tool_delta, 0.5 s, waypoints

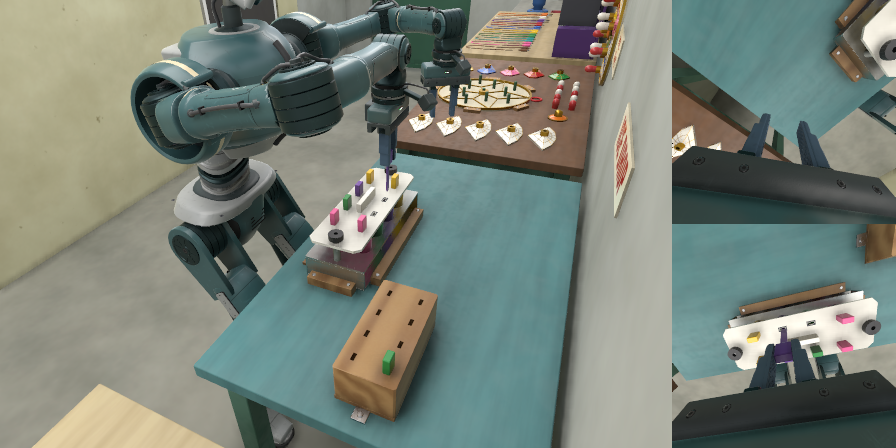R 86 423 854, -1 100 1, -44 0 -90, 21. L 249 433 1118, 0 100 1, -100 0 -4, 38. Base. Camera 627, -3 57 82, 100 5 0

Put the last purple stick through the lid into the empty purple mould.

R494496539500500500496 L500500500
